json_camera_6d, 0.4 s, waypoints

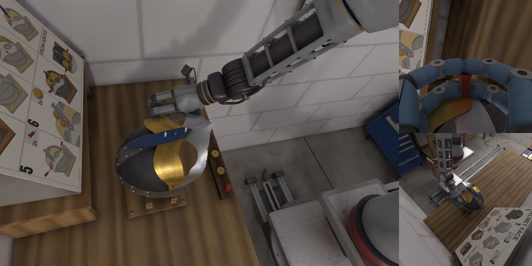R -124 -54 645, -88 28 40, 43 8 90, 0, tips 19 -8 130, 18 4 130, -18 13 131, -18 -12 131. Base. Camera 702, 15 -53 -83
{"arm": {"position": [-0.124, -0.054, 0.645], "rotation": [-0.218, -0.958, 0.189, 0.432, 0.079, 0.898], "gripper": 0.000, "thumb": [0.019, -0.008, 0.130], "index": [0.018, 0.004, 0.130], "middle": [-0.018, 0.013, 0.131], "ring": [-0.018, -0.012, 0.131]}, "base": [0.000, 0.000, 0.000]}

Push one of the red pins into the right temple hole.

{"arm": {"position": [-0.126, -0.060, 0.646], "rotation": [-0.206, -0.962, 0.178, 0.432, 0.073, 0.899], "gripper": 0.001, "thumb": [0.019, -0.005, 0.128], "index": [0.018, 0.000, 0.127], "middle": [-0.018, 0.007, 0.128], "ring": [-0.018, -0.006, 0.128]}, "base": [0.000, 0.000, 0.001]}
